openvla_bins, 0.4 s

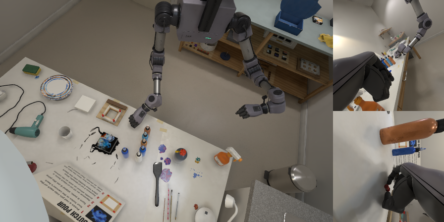R -246 73 1240, -80 27 53, -12 80 -59, 9, tips 16 29 108, 22 64 109, 5 43 74, -11 40 66, -27 37 60. L 446 18 1127, -54 42 73, 84 19 51, 0, tips 21 -44 80, 20 -45 124, 5 -44 74, -11 -40 66, -27 -38 60. Base. Camera 1914, 14 -45 -88

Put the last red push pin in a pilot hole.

128 129 129 128 128 128 25 128 128 128 128 128 128 128 128 128 128 128 128 128 128 128 128 128 128 128 128 128 0 128 128 128 128 128 128 128 128 128 128 128 128 128 128 128 128 128 128
